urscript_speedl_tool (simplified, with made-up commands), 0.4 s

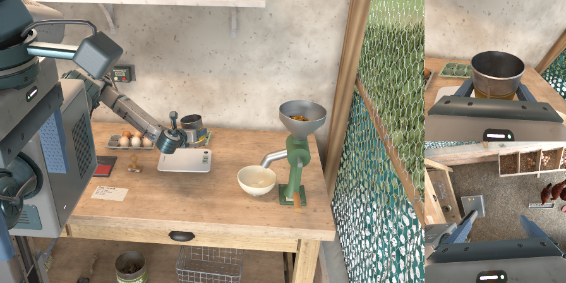R -165 253 310, 0 100 0, -9 0 -100, 110. L -69 862 1477, 40 29 87, 92 -18 -36, 82. Camera 1897, 0 53 85, 100 0 0

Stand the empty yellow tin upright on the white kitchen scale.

right: speedl(in_tool([0.000, 0.000, 0.000, 0.00, 0.00, 0.00]), a=5)
right: rq_move(0)
left: speedl(in_tool([-0.126, -0.136, 0.093, 0.31, 0.08, 0.21]), a=5)
left: rq_move(89)
